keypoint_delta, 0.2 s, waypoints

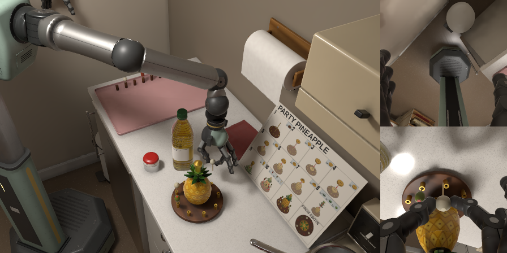R 85 988 886, -2 98 -18, 92 -5 -40, 15, tips 0 -18 144, 23 77 145, 0 15 146, -23 78 145. L -634 805 1708, 0 100 0, 93 0 -36, 126, tips 0 76 145, 23 -74 147, 0 -74 147, -23 -74 147. Base. Camera 1113, 0 68 73, 100 0 0

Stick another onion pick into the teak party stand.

R503516473499498498472501507t500508497i500500500m500488496r500500500 L500500501501501499501501499 B500500500
